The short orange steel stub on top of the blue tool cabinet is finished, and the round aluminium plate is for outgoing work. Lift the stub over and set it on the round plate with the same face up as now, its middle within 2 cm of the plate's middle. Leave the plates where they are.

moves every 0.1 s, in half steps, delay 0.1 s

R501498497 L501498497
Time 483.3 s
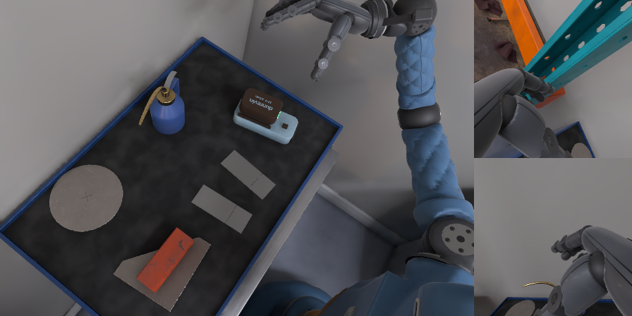C565 R537609352434544440425467558096t517487622i529606624m506607625r482607621e629661357 L484603210461533586578463550096t517513622i529394624m506393625r482393621e522609112

R499498496
R491502493499500498500
R479510482498498494500
R464520470499498490500
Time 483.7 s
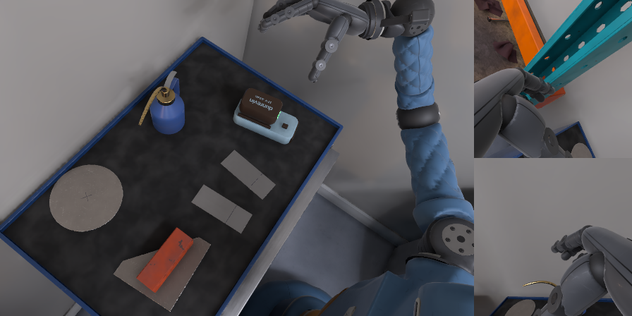C565 R534610350435545439424470558096t517487622i529606624m506607625r482607621e627661357 L484603210461533586578463550096t517513622i529394624m506393625r482393621e522609112

R450528458499498485500
R437536446498498482500
R428540434499498479500e442490499
R426546420503498478500e437486496
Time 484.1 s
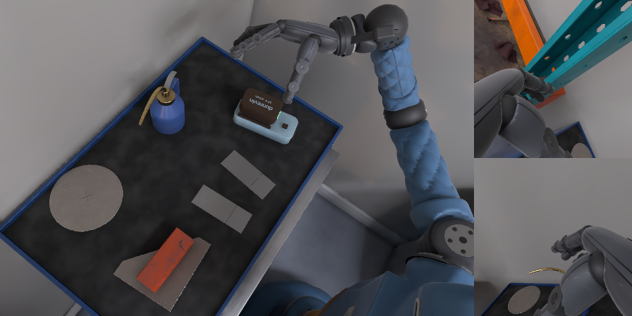C565 R520619339443553437420481557096t517487622i529606623m506607625r482607621e616660357 L483603210461533586578463550096t517513622i529394624m506393625r482393621e522609112

R424548408505500479500e434482493
R425552399509500478500e428478489
R431554393512502479500e425472484
R438554388517504481500e425468479
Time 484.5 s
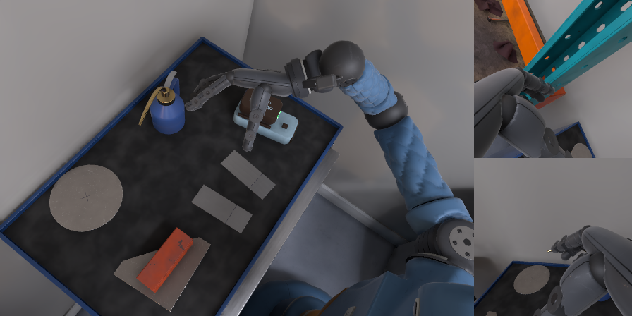C565 R504631317453566441418491556096t517487622i529606623m506607625r482607621e601655355 L483603210460533586578463550096t517513622i529394624m506393625r482393621e522609112

R447554389520504485500e426464475
R454554393521504488500e428462470
R463554401523506492500e433458466
R475548409524506496500e439460464
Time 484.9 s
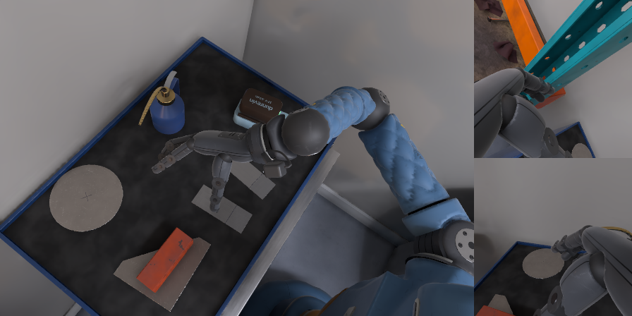C565 R493644294458579455419490558096t517487622i529606623m506607625r482607621e586646348 L483603210460533586578463550096t517513622i529394624m506393625r482393621e522609112

R483546419525504498500e448462465
R486542431522504501500e453462463
R491534444520504504500e464468470
R498530456517502505500e471474472
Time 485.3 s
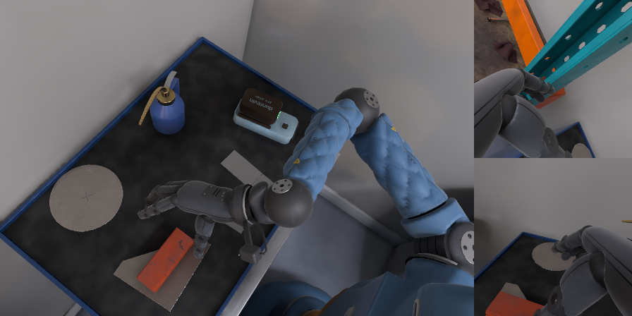C565 R490653280457585469421481558096t517487622i529606623m506607625r482607621e577640342 L483603210460533586578463550096t517513622i529394624m506393625r482393621e522609112

R499522466514500504500e478482478
R500516477510500503500e483486483
R502510487505500502500
R502500495503500501500 L504496501
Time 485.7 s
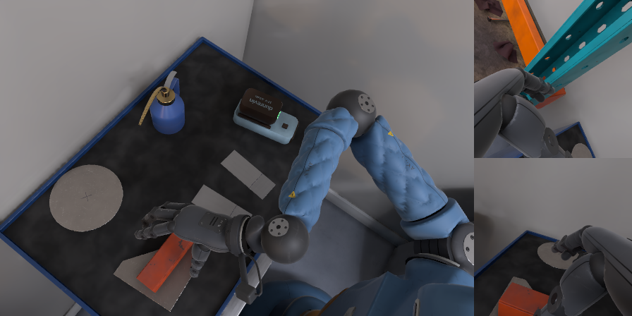C565 R488659274454586477422473556096t517487622i529606623m506607625r482607621e572634337 L483603210461533586578463550096t517513622i529394624m506393625r482393621e522609112

R504498501
hold
hold
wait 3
R506494500
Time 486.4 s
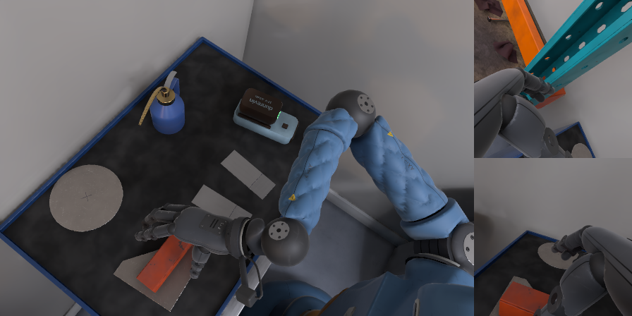C565 R489659274454586478422473556096t517487622i529606623m506607625r482607621e572634337 L483603210461533586578463550096t517513622i529394624m506393625r482393621e522609112

hold
R504496501
hold
hold
R500516500497500499500t500503501i500497501m500497500r500497500
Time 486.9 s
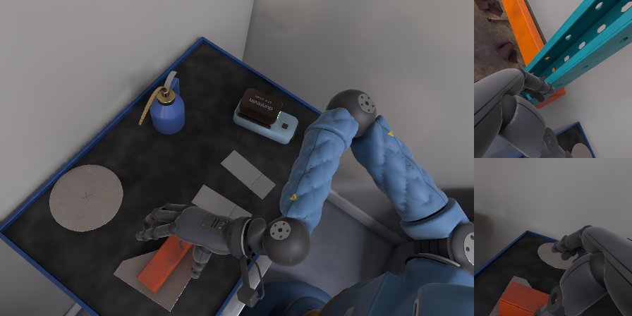C565 R489658274454586478422473556096t517487622i529606623m506607625r482607621e572634337 L483603210461533586578463550096t517513622i529394624m506393625r482393621e522609112

R496534499495498498500t500508502i499492501m500491500r501491500
R491550499494496496500t500511501i499489501m500488500r501488500
R490556497495498498500t500511501i499488500m500488500r501489500e496534506
R492552496t500511500i499489500m500488500r501488500
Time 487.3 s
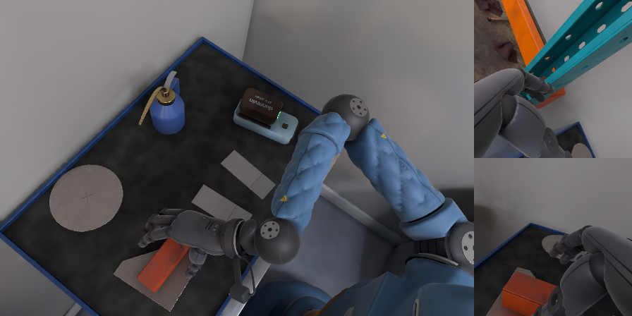C565 R487667273457586474420477556082t517497624i528595625m506596625r483596621e571639338 L483603210461533586578463550096t517513622i529394624m506393625r482393621e522609112

R494540496498500501500t500504500i500498500m500499500r501494500
R496528495t500517500i499492500m500495500r500496500
R499518496t500503500i500497500
Rt500508500i500495500m500496500
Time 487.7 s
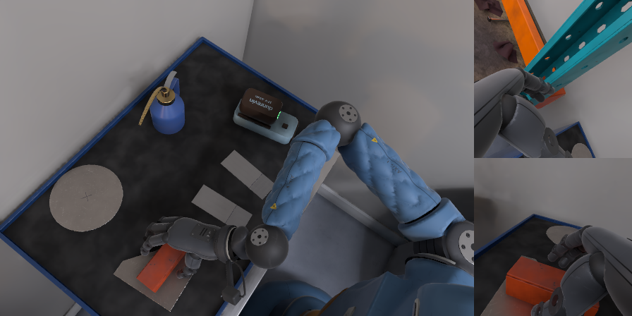C565 R485676272457586473420477556058t517511624i527585625m506587625r484587621e569645337 L483603210461533586578463550096t517513622i529394624m506393625r482393621e522609112

R503500501t500496500i500501500r500499500
hold
hold
Rt500501500i500498500m500497500r500497500
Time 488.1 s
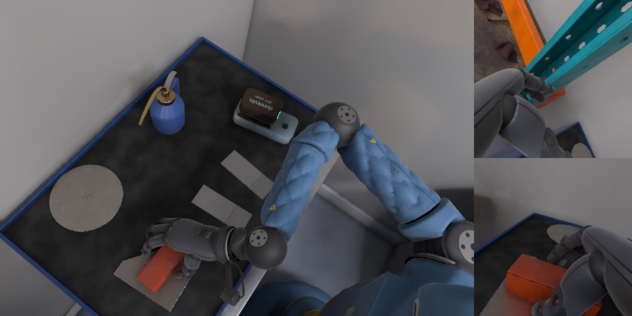C565 R485677272457586473420477556061t517508624i527585625m506586625r484586621e569646337 L483603210461533586578463550096t517513622i529394624m506393625r482393621e522609112

Rt500507500i499492500m500492500r501492500
Rt500509500i499489500m500488500r501488500
Rt500509500i499488500m500488500r501488500
Rt500510500i499488500m500488500r501488500
Rt500499500i500499500m500495500r501494500
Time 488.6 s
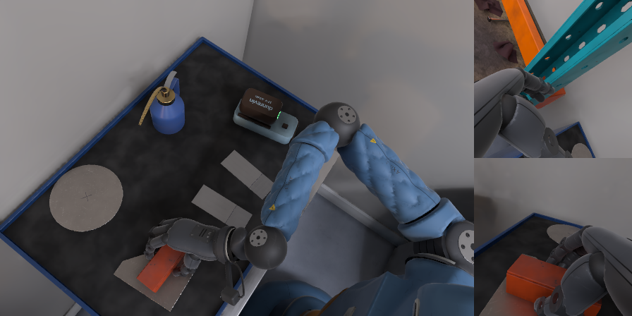C565 R485677272457586473420477556042t517516624i526575625m506575625r485575621e569646337 L483603210461533586578463550096t517513622i529394624m506393625r482393621e522609112

Rt501513497i499493498m500499499r500498499
Rt502530492i499486496m500496497r500497499
Rt503540487i498479494m500492496r500495499
Rt503537488m500491497
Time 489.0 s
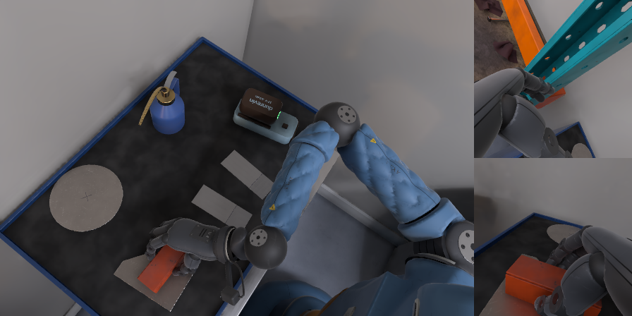C565 R485677272457586473420478556038t517518624i526573625m506572624r485571621e569646337 L483603210461533586578463550096t517513622i529394624m506393625r482393621e522609112

Rt504539487i498475493m500487497
R501486502
R497472503
R489456510t504540486i498477493m500489496r500494498
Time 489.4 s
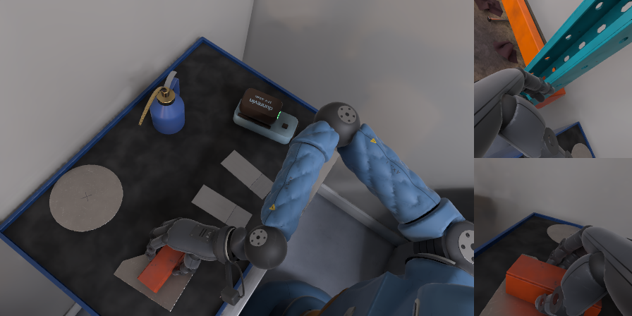C565 R485675273457586473420478556037t517518624i526572625m506571625r485570621e569644337 L483603210461533586578463550096t517513622i529394624m506393625r482393621e522609112

R477444519e503470497
R455442535500502500500e500470494
R439448549500504500500e492480488
R425460558500506500500e487490486
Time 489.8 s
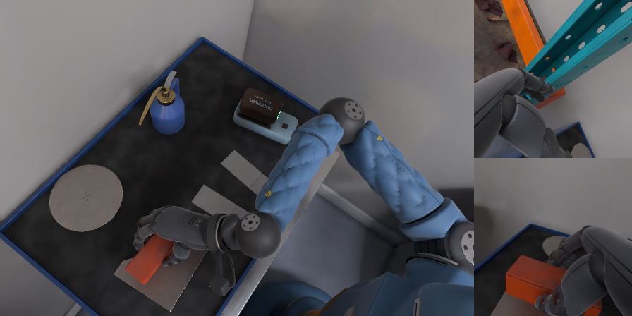C565 R479666277457586473421478556037t516518624i526572625m506571624r485570621e569640336 L483603210461533586578463550096t517513622i529394624m506393625r482393621e523609112

R417472561501506502500e478496478
R416484563501508502500e474504475
R418494562501508502500e468508469
R421506559501508502500e467514465
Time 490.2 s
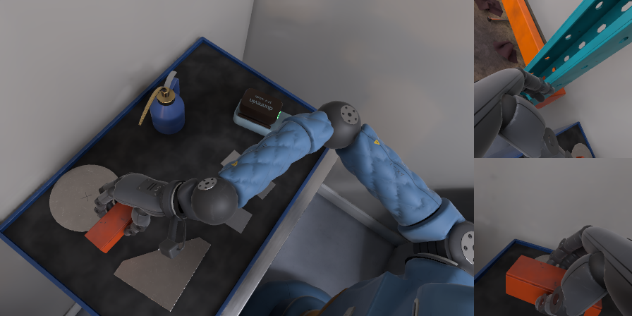C565 R458660292456587476424478561037t516518624i526572625m506571624r485570621e563639330 L483603210461533586578463550096t517513622i529394624m506393625r482393621e522609112

R428516555501506502500t505540486r500496499e463518462
R442526546501506502500e469520464
R457532534
R475530519
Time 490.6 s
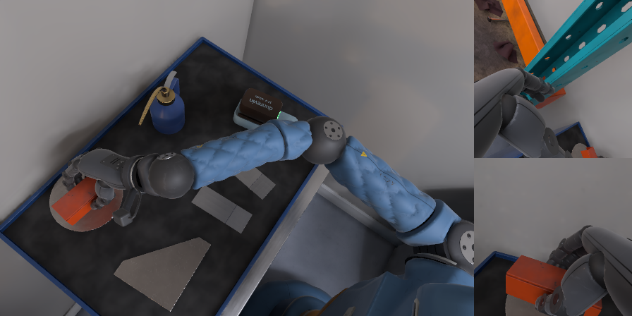C565 R443665303455586478426478564037t516518624i526572625m506571624r485570621e557642323 L483603210461533586578463550096t517513622i529394624m506393625r482393621e523609112

R491528510
R499514503
R503504501
hold
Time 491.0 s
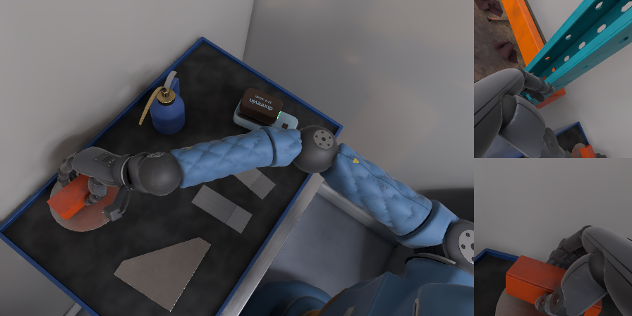C565 R440670305454586478426477564037t516518624i526572625m506571624r485570621e556645322 L483603210461533586578463550096t517513622i529394624m506393625r482393621e523609112

hold
R503508501
R503520501
R503522501
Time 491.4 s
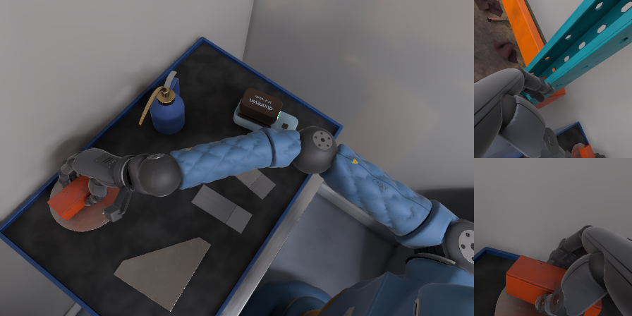C565 R440673305454586478427477564037t516518624i526572625m506571624r485570621e556647322 L483603210461533586578463550096t517513622i529394624m506393625r482393621e523609112

R503518501
R503512501
R504504501
R504500501
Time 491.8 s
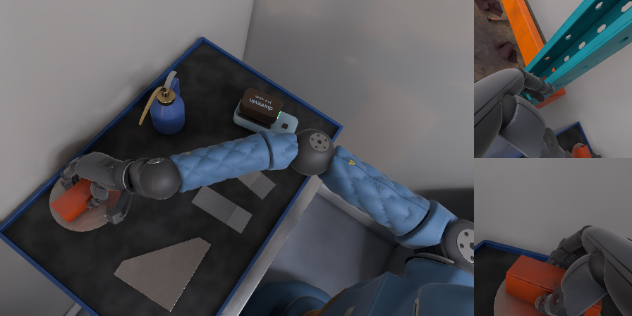C565 R439676305454586478427477564037t517518624i526572625m506571624r485570621e556649322 L483603210461533586578463550096t517513622i529394624m506393625r482393621e523609112

hold
hold
Rt503531492i499482496m500492498r500497499
R504498499t501511498i500494499m500497499r500499500
R504496499t500499500i500501500m500501500r500501500
